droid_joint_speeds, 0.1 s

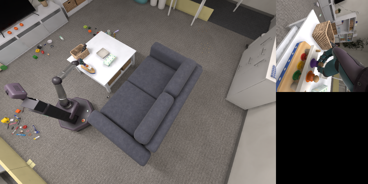R joints 1 28 2 80 20 26 -78, 709 26 602, 43 -37 -82, 62 78 -3, 13, tips 15 32 124, 23 59 126, 6 61 125, -10 43 56, -22 42 51. Torso joints 174. Base. Camera -170 -1025 2080, 39 7 -92, 25 -97 3

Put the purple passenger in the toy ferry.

[0.03, 0.02, 0.03, 0.02, 0.02, -0.04, -0.04, 1.00, 0.000, 0.000, 0.000, 0.000, 0.000, 0.000, 0.000, 0.000, 0.000, 0.000, 0.000, 0.000, 0.000, 0.000, 0.000, 0.000, 0.000, 0.000, 0.00]
